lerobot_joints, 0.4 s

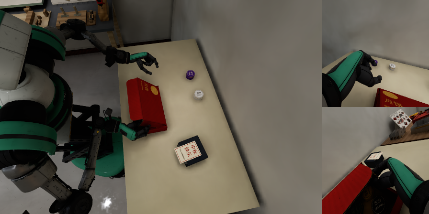R joints 23 44 -66 134 -43 -95 157, 438 -127 117, 87 30 -40, 36 -93 6, 0, tips 17 40 124, 25 54 126, 7 53 124, -10 43 56, -22 41 51. L joints 37 64 -44 135 5 -61 117, 523 154 202, 56 -50 -65, -80 -54 -27, 22, tips 15 -21 124, 15 -73 125, 6 -43 74, -10 -41 66, -21 -39 59. Torso joints 238. Base. Camera 455 -387 854, 9 43 -90, 98 -19 1
{"right_j1.pos": 23.3, "right_j2.pos": 43.5, "right_j3.pos": -65.7, "right_j4.pos": 133.6, "right_j5.pos": -42.6, "right_j6.pos": -95.2, "right_j7.pos": 156.5, "right_grip.pos": 0, "right_thumb_x.pos": 16.6, "right_thumb_y.pos": 40.1, "right_thumb_z.pos": 123.8, "right_index_x.pos": 25.0, "right_index_y.pos": 54.1, "right_index_z.pos": 125.8, "right_middle_x.pos": 7.5, "right_middle_y.pos": 52.9, "right_middle_z.pos": 124.0, "right_ring_x.pos": -9.7, "right_ring_y.pos": 43.0, "right_ring_z.pos": 55.6, "right_little_x.pos": -22.2, "right_little_y.pos": 41.4, "right_little_z.pos": 50.6, "left_j1.pos": 36.9, "left_j2.pos": 63.6, "left_j3.pos": -44.2, "left_j4.pos": 135.3, "left_j5.pos": 5.1, "left_j6.pos": -61.4, "left_j7.pos": 117.0, "left_grip.pos": 23, "left_thumb_x.pos": 15.2, "left_thumb_y.pos": -21.3, "left_thumb_z.pos": 124.0, "left_index_x.pos": 15.1, "left_index_y.pos": -73.1, "left_index_z.pos": 125.1, "left_middle_x.pos": 6.1, "left_middle_y.pos": -43.3, "left_middle_z.pos": 74.1, "left_ring_x.pos": -9.9, "left_ring_y.pos": -40.6, "left_ring_z.pos": 65.7, "left_little_x.pos": -21.3, "left_little_y.pos": -39.1, "left_little_z.pos": 59.3, "t1.pos": 238.5, "forward.pos": 0.0, "left.pos": 0.0, "turn_left.pos": 0.0}

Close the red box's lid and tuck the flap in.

{"right_j1.pos": 23.4, "right_j2.pos": 43.7, "right_j3.pos": -65.8, "right_j4.pos": 133.3, "right_j5.pos": -41.9, "right_j6.pos": -94.3, "right_j7.pos": 156.1, "right_grip.pos": 0, "right_thumb_x.pos": 15.8, "right_thumb_y.pos": 69.3, "right_thumb_z.pos": 108.8, "right_index_x.pos": 18.2, "right_index_y.pos": 32.3, "right_index_z.pos": 114.9, "right_middle_x.pos": 5.6, "right_middle_y.pos": 42.9, "right_middle_z.pos": 119.0, "right_ring_x.pos": -10.3, "right_ring_y.pos": 42.9, "right_ring_z.pos": 55.7, "right_little_x.pos": -22.0, "right_little_y.pos": 41.4, "right_little_z.pos": 50.5, "left_j1.pos": 56.0, "left_j2.pos": 52.6, "left_j3.pos": -49.0, "left_j4.pos": 137.1, "left_j5.pos": 22.6, "left_j6.pos": -77.3, "left_j7.pos": 96.4, "left_grip.pos": 23, "left_thumb_x.pos": 14.9, "left_thumb_y.pos": -22.0, "left_thumb_z.pos": 124.0, "left_index_x.pos": 15.3, "left_index_y.pos": -72.8, "left_index_z.pos": 125.1, "left_middle_x.pos": 5.7, "left_middle_y.pos": -43.4, "left_middle_z.pos": 74.0, "left_ring_x.pos": -9.9, "left_ring_y.pos": -40.6, "left_ring_z.pos": 65.8, "left_little_x.pos": -20.9, "left_little_y.pos": -39.2, "left_little_z.pos": 59.0, "t1.pos": 238.3, "forward.pos": 0.0, "left.pos": 0.1, "turn_left.pos": 0.0}
